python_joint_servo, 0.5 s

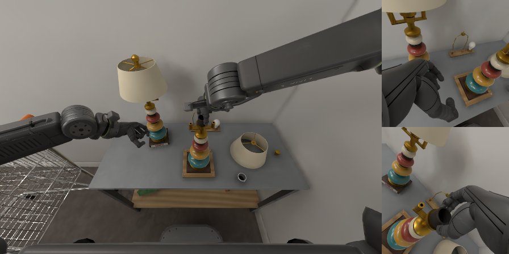R joints 135 27 -122 125 -100 57 -90, 452 -41 344, -1 -1 -100, 99 17 -2, 25, tips 8 21 104, 21 59 105, 5 59 104, -8 34 53, -18 33 48. L joints 95 78 -101 131 88 -45 71, 410 162 272, -25 -64 -72, -95 3 31, 23, tips 13 -15 91, 14 -64 91, 5 -37 63, -8 -33 55, -18 -33 50. Torso joints 728. Base. Head 0 48. Camera 132 1 656, 67 0 -74, 0 -100 0
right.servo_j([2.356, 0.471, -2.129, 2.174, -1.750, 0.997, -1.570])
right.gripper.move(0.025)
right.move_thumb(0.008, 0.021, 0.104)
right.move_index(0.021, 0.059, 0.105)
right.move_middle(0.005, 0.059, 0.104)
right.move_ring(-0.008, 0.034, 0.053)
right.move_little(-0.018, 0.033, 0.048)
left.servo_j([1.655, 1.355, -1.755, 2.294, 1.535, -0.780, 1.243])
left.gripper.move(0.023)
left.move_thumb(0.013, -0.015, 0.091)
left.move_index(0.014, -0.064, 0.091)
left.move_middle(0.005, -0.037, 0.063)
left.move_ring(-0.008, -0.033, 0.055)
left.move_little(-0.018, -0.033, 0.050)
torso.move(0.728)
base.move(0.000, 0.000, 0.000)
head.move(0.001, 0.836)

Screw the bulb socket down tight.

right.servo_j([2.425, 0.235, -2.168, 2.072, -1.556, 1.223, -1.058])
right.gripper.move(0.021)
right.move_thumb(0.008, 0.022, 0.103)
right.move_index(0.020, 0.057, 0.105)
right.move_middle(0.005, 0.058, 0.103)
right.move_ring(-0.008, 0.034, 0.052)
left.servo_j([1.655, 1.352, -1.756, 2.291, 1.535, -0.779, 1.243])
left.gripper.move(0.024)
left.move_little(-0.018, -0.033, 0.049)
